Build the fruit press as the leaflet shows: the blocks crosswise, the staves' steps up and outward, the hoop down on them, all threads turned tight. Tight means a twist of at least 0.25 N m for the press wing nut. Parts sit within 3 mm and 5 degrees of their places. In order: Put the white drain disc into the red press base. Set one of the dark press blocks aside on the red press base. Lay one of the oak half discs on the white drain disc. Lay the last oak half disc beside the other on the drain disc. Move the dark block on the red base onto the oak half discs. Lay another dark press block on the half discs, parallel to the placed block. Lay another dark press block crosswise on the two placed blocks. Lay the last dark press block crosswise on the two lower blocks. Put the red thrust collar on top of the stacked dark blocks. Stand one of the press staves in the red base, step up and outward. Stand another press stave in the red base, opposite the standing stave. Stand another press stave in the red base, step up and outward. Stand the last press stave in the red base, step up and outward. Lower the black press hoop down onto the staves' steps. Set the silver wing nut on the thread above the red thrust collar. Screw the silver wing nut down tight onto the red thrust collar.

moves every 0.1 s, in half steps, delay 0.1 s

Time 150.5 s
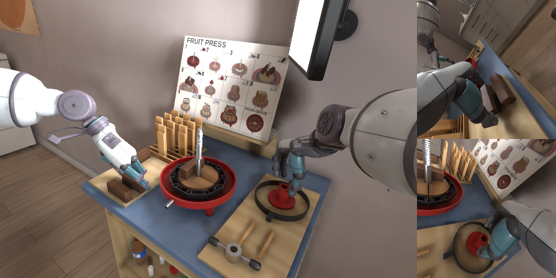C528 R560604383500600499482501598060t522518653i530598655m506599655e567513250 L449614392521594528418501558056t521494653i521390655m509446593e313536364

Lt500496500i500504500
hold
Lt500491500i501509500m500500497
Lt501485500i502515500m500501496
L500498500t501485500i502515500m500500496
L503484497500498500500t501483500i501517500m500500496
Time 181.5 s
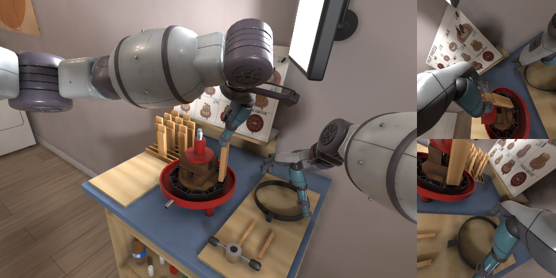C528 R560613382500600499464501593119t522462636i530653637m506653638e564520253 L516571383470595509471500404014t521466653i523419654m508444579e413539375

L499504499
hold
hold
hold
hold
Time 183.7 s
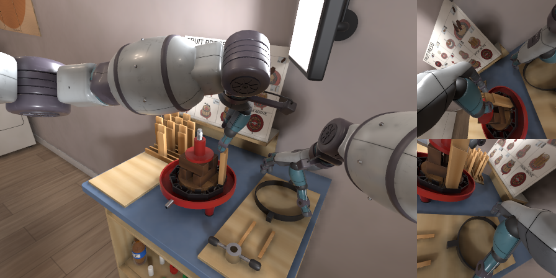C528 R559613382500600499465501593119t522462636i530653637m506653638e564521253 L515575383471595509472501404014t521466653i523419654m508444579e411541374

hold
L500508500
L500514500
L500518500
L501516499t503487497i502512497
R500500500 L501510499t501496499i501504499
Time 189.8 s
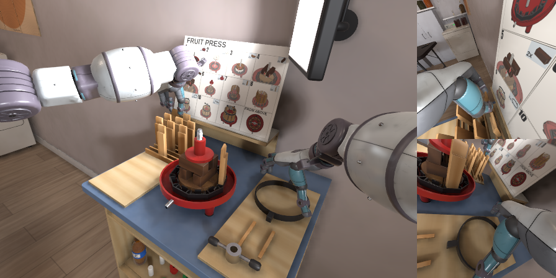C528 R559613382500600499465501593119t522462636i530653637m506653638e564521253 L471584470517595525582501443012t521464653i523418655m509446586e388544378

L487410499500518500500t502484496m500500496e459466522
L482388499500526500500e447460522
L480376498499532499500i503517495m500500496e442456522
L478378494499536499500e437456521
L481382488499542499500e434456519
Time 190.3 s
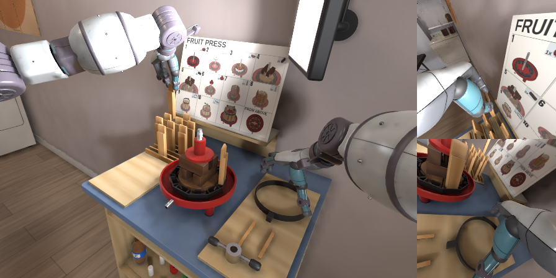C528 R559613382499600499464501593119t522462636i530653637m506653638e564521253 L466557469522595520566501425012t521465653i523418655m509446581e374534384

L489390476499550499500m500498498e431460513
L494406462500556500500e429468506
L503438446500560500500e431482499
L510466436499560499500e433492493
L518498427497560497500e439504487
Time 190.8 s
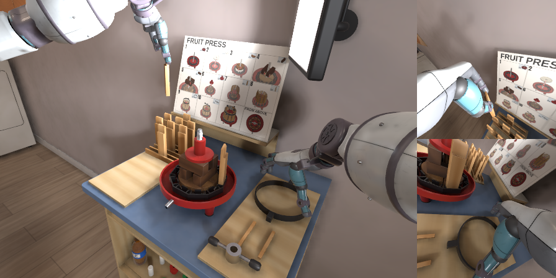C528 R559613382499600499465501593119t522462636i530653637m506653638e564521253 L466535457529595507521501402013t521465653i523418655m509444579e356527385

L526520421497560497500e444512484
L533538414499562499500e451518482
L536554408499562499500e458522481
L537562404499560499500e467524480
L538564402497560497500e475524483
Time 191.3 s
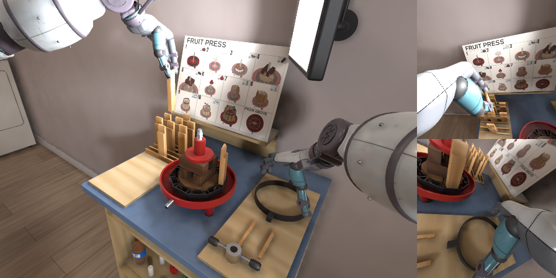C528 R559613382500600499465501593119t522462636i530653637m506653638e564521253 L475547430528595489460501408013t521465653i523418655m509444579e344531381

L541566402496560499500
L540566403497560500500
L540564409499556499500
L540564418497548497500
L534562442496528499500
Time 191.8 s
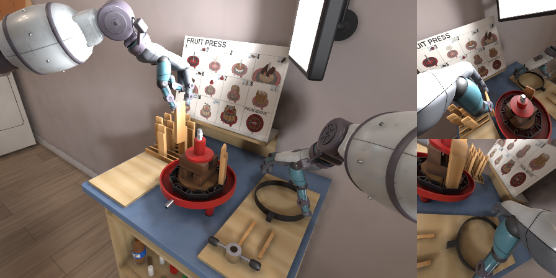C528 R559613382500600499465501593119t522462636i530653637m506653638e564521253 L485564406519595476422500438013t521465653i523418655m509444579e344538378

L526554469
L513542485499502499500
L505528494
Lt503484496
hold
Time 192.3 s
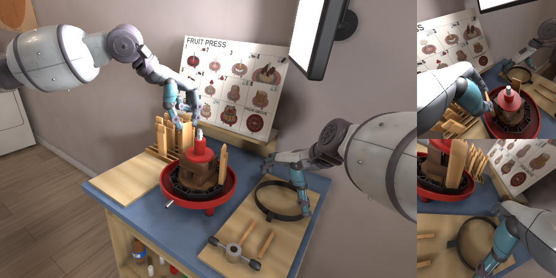C528 R559613382500600499465501593119t522462636i530653637m506653638e564521253 L488571403519595475420500439013t522465653i523418655m509444579e346543376

hold
L500502500
hold
hold
hold
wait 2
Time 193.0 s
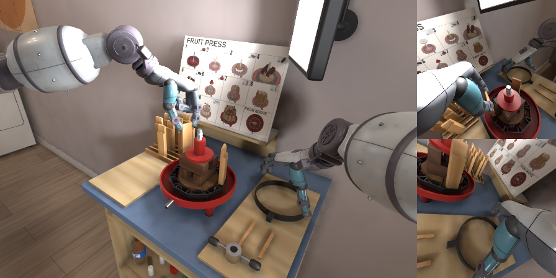C528 R559613382500600499465501593119t522462636i530653637m506653638e564521253 L488572403519595475421500439013t522465653i523418655m509444579e346543376

L496500499501498501500
hold
L497502497503498500500
hold
L500504500500500500500
L501504501
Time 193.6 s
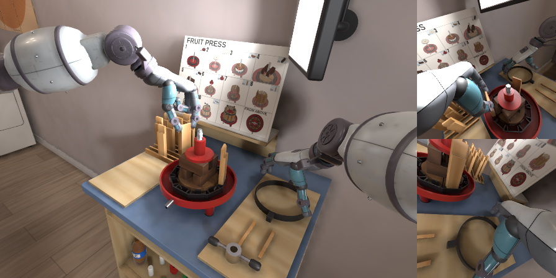C528 R559613382500600499465501593119t522462636i530653637m506653638e564521253 L487572403519595477421501438013t522465653i523418655m509444579e345543375

L500508500
L500508500
L500508500
L500508500
L500508500
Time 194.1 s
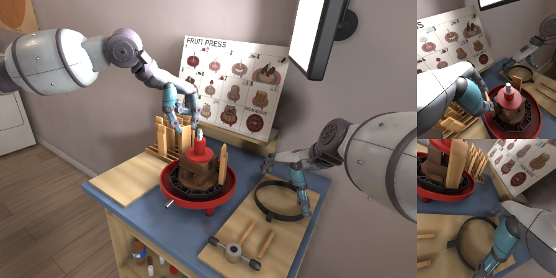C528 R559613382500600499465501593119t522462636i530653637m506653638e564521253 L487574403519595477421501438013t522465653i523418655m509444579e345544375

hold
hold
hold
L500506500
L500514500499500501500
L501518501497498503500
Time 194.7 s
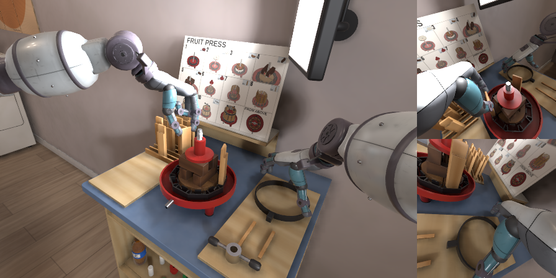C528 R559613382500600499465501593119t522462636i530653637m506653638e564521253 L487576403519595477421501438013t522465653i523418655m509444579e345544375

L501516501t502487497i501512497
L501510499t500496499i500504499
Lt500501500i500499500
hold
Lt500501500
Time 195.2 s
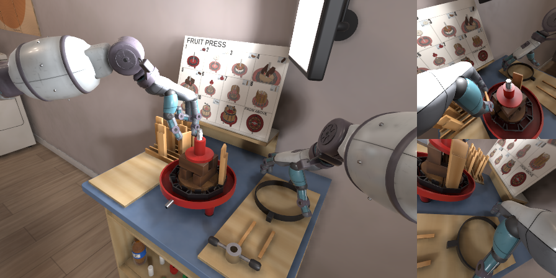C528 R559613382500600499465501593119t522462636i530653637m506653638e564521253 L487578403518595476422499438016t522467653i523416655m509444579e346545374

L500500500i500499500
Lt500503500i500497500
Lt501504500i500496500
Lt500504500m500500501
Lm500501507
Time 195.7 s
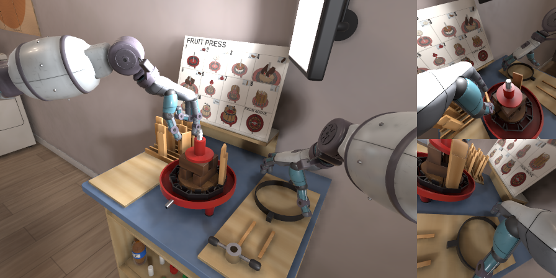C528 R559613382500600499465501593119t522462636i530653637m506653638e564521253 L487578403518595476422499438022t522471653i523412655m509444579e346545374

L500498500i499500500m500500507
L499484501499498501500m500500507
L497468506500492500500t499500500m500500507e502482510
L497464519500474500500m500500503
L492472533500458500500m500500503
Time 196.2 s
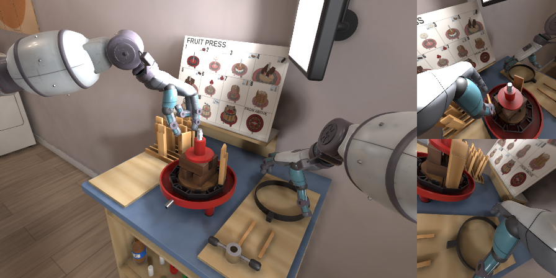C528 R559613382500600499465501593119t522462636i530653637m506653638e564521253 L487573405520595477428499431023t522471653i522412655m509445590e346543376

L489486544500446500500m500500502
L491492554503440500500
L493500561503440500500m500500502
L493506567501440501500
L493512570501438501500
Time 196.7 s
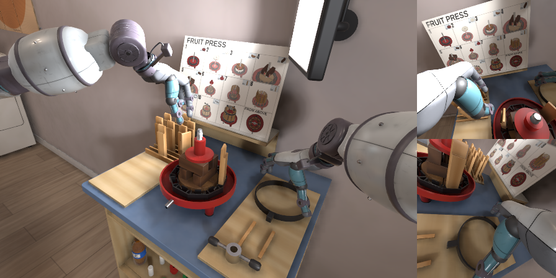C528 R559613382500600499465501593119t522462636i530653637m506653638e564521253 L485571420529595490473499404022t521471653i522412655m509445592e351547375

L495516571503438500500e554518500
L496518572503438500500e561514502
L496520572501438501500e571514500
L496520570503438503500e579514499
L497522568503438503500e584510501
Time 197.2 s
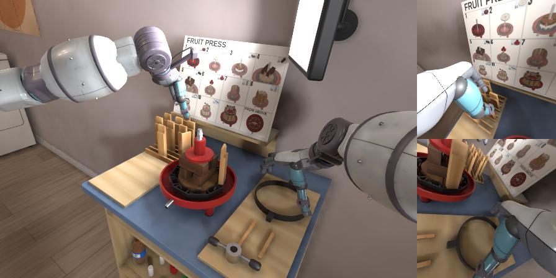C528 R559613382500600499465501593119t522462636i530653637m506653638e563521253 L483576440530595508529499404022t521471653i522412655m509445592e368551375

L499524567503438503500e588506499
L500522568503438503500e593498499
L500522562501440501500e595492497
L501522555501446501500e590488496
L502516542503460503500
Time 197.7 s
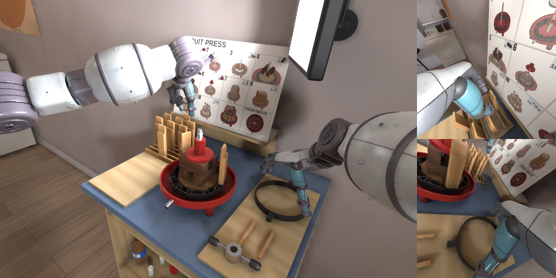C528 R559613382500600499465501593119t522462636i530653637m506653638e564521253 L483582457521595522575499434022t521471653i522412655m509445592e392550374

L500512527503474503500
L498506514501486501500
hold
hold
hold
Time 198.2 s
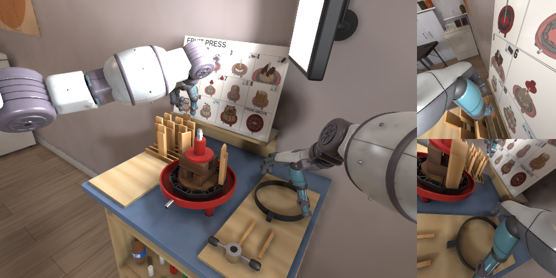C528 R559613382500600499465501593119t522462636i530653637m506653638e564521253 L483583461517595525582501443022t521471653i522412655m509445592e398549374

L500512500
L500522500
L500528500500502500500
L499524501t500498500i500502500
L499514501t500495500i501505500
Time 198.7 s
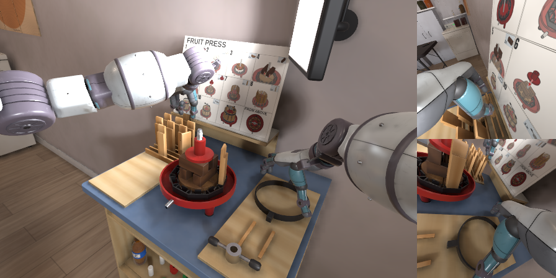C528 R559613382500600499465501593119t522462636i530653637m506653638e564521253 L482589461517595525582501443021t521470653i522413655m509445592e398551373

hold
Lt500496500i501505500
Lt500496500i500505500
Lt500497499i500503499
Lt501491498i501509498m500501497
Lt501484496i502515496m500501496
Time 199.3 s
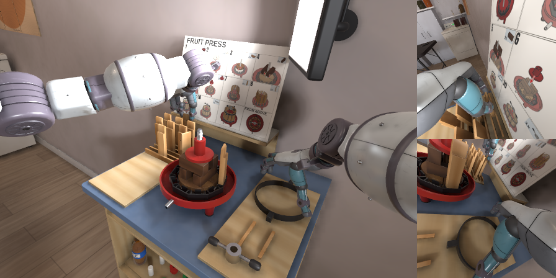C528 R559613382500600499465501593119t522462636i530653637m506653638e564521253 L482589461517595525582501443015t521466653i523418655m509445592e398551372

L500498500t501483495i502516495
L500484500t502482495i503517495m500500496
L500464497500502500500m500500496
L501434493500516500500m500500496e477478517
L502408486500530500500m500500496e456472525
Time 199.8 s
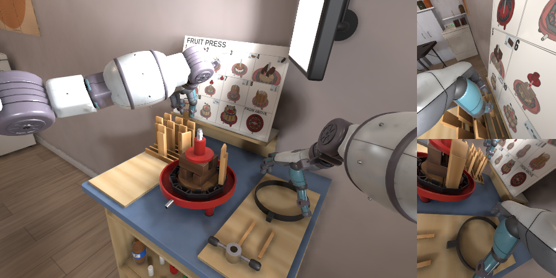C528 R559613382500600499465501593119t522462636i530653637m506653638e564521253 L483584461517595525581501441013t521465653i524419655m509446586e396549374

L503386481500544500500e445468528
L503382479497554500500m500500496e439466528
L506378476499558499500e439460528
L509382473499560499500e445458525
L510396471499562499500m500499498e451462521
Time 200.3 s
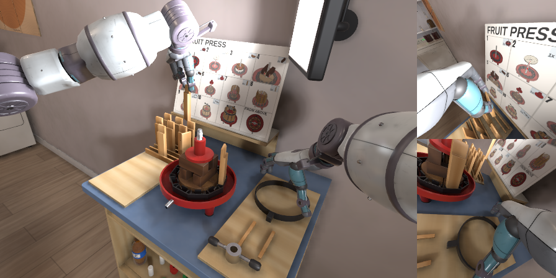C528 R559613382500600499464501593119t522462636i530653637m506653638e564521253 L485553455526595515547501412013t521465653i524419655m509446580e381539381

L513406471499562499500e457466518
L516424468499562499500e461470513
L518440465499562499500
L520454464497562497500
L521472459497562497500
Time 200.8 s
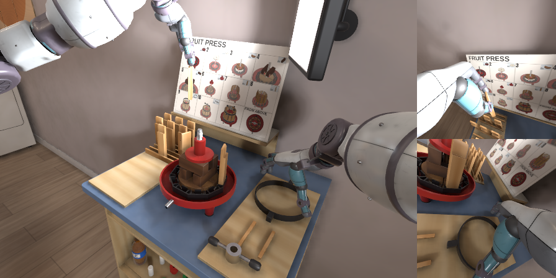C528 R559613382500600499465501593119t522462636i530653637m506653638e564521253 L489531445530595496486500401013t521465653i524419655m509445579e372531385

L522488458499562499500
L526500456499562499500
L528514455497560497500
L528524455497560497500
L528530455499562499500
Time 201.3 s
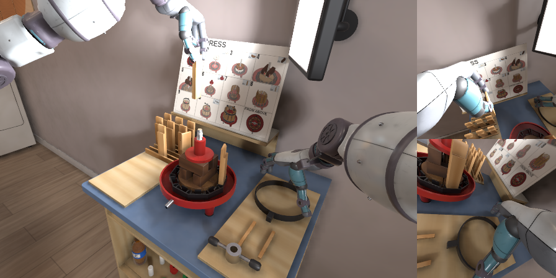C528 R559613382500600499465501593119t522462636i530653637m506653638e564521253 L495531433524595481440499420013t521465653i524419655m509445579e371532384

L529532456499562499500
L528536458499562499500
L526540459499562499500
L525544461499560499500
L522548461499560499500
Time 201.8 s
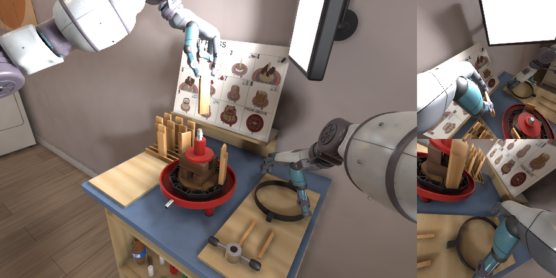C528 R559613382500600499465501593119t522462636i530653637m506653638e564521253 L502542420509595470404500472013t521465653i524419655m509445579e379535383

L522550461499560499500
L521554462499560501500
L522556464499560501500
L521558465500560500500
L520556467500558500500
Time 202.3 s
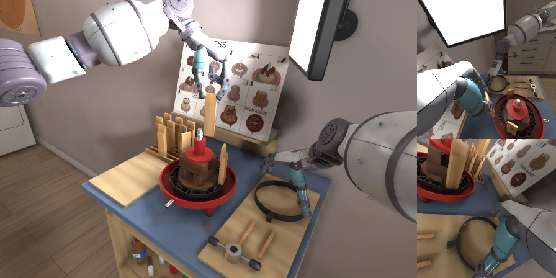C528 R559613382500600499465501593119t522462636i530653637m506653638e564521253 L506555411494595469403501522013t521465653i524419655m509445579e396536381

L517554467500554500500e563488490
L510554471500540500500
L503552479501524501500
L498540487500512503500
L498522496
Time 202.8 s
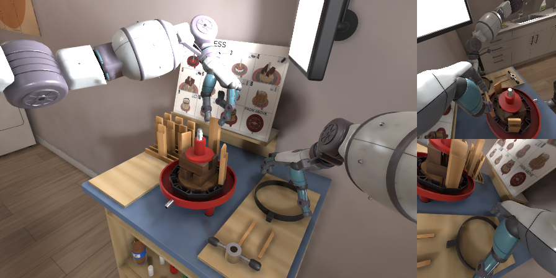C528 R559613382499600499465501593119t522462636i530653637m506653638e563521253 L509570403483595474418501557013t521465653i524419655m509445579e406537378

Lt503483496m500499500
L499504499
hold
R500500500
hold
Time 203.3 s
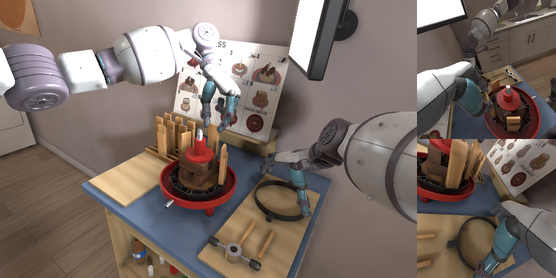C528 R559613382500600499465501593119t522462636i530653637m506653638e563521253 L508571403482595474418500557014t522465653i524419655m509444579e406537378

L499502501501498499500
L499504501
L499504499500498497500
hold
L500504500
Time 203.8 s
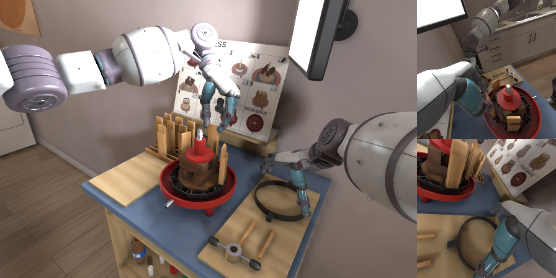C528 R559613382500600499465501593119t522462636i530653637m506653638e563521253 L508572403484595474417501556014t522465653i524419655m509444579e404538378

L501504501
L500506500
L500508500
L500510500
L500510500
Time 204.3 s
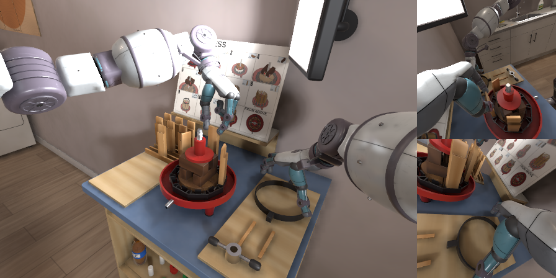C528 R559613382500600499465501593119t522462636i530653637m506653638e563521253 L508574403484595474417502556014t522465653i524419655m509444579e405539377

hold
hold
hold
hold
L500508500
L500514500501500501500
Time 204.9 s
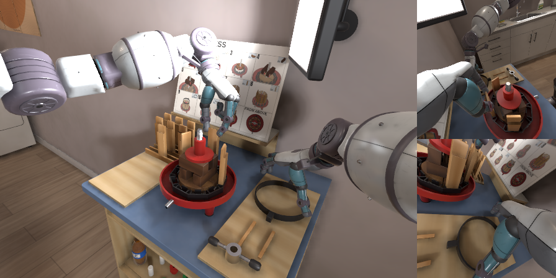C528 R559613382500600499465501593119t522462636i530653637m506653638e563521253 L508575403484595474417502556014t522465653i524419655m509444579e404539377

L501518499
L503516500t502487497i501513497
Lt500496499i500504499
L500504500t500501500i501500500
Li501500500
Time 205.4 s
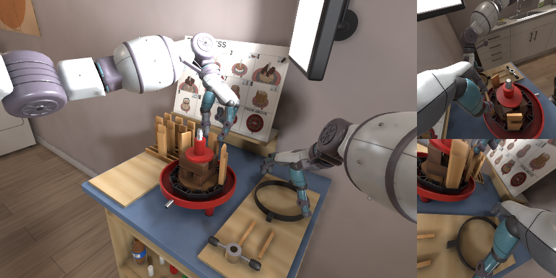C528 R559613382500600499465501593119t522462636i530653637m506653638e563521253 L509579403483595474417501556015t522466653i523418655m509444579e405540376

Lt500501500i500499500
hold
Lt500503500i499497500
Lt500504500i499496500
Lt500504500i500497500m500500501
Lt500502500i500498500m500501506
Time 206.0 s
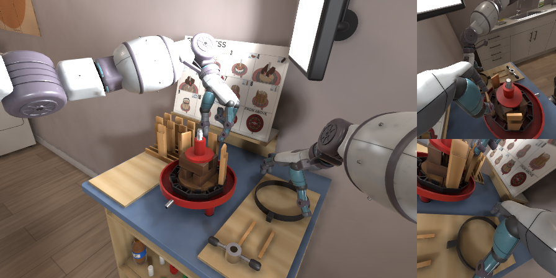C528 R559613382500600499465501593119t522462636i530653637m506653638e563521253 L508579403483595474417501556022t522470653i523414655m509444579e405541376

L500496500m500500507
L499484501m500500507
L496470504501494501500t500498500i500502500m500501509
L488464513504476501500t500495500i500505500
L478466521508460500500i500505500
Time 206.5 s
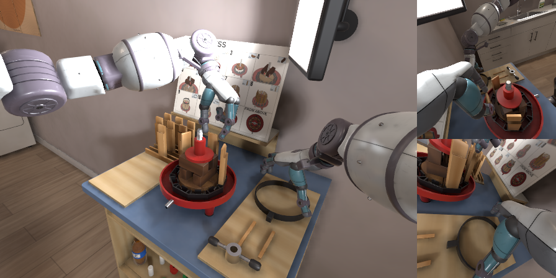C528 R560613382499600499465501593119t522462636i530653637m506653638e563521253 L508574404485596475413499549019t522470653i523414655m509446592e401540378

L470476527511450499500t499496500i500505500
L467488530511444499500t499496500i500505500e407516507
L467498530510442498500
L469506531510444498500t500501500i500501500
L469510531511444499500t501496499i501505499m500500499
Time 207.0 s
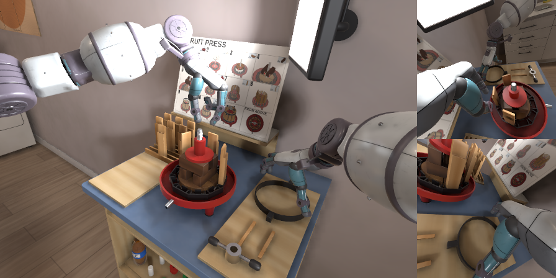C528 R559613382500600499464501593119t522462636i530653637m506653638e563521253 L500571412495598479400496506011t521464653i523421655m509446593e378544379

L469512531513442501500t500499500i500501500m499500500
L469514531514442499500i500502500
L470516532513444498500t501496499i501504499m500500499
L469518534511444499500t500501500i500499500m500500501
L469522537513444501500t500500501m500500501
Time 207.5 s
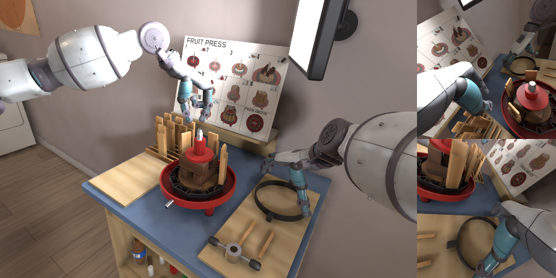C528 R559613382500600499465501593119t522462636i530653637m506653638e563521253 L493574421503599490412498453006t522462652i524425654m508446592e363548376

L469526537513442501500t500501501m500500501
L468530538513442501500
L469528540513448501500
L473528535511454502500
L481522526509466502500
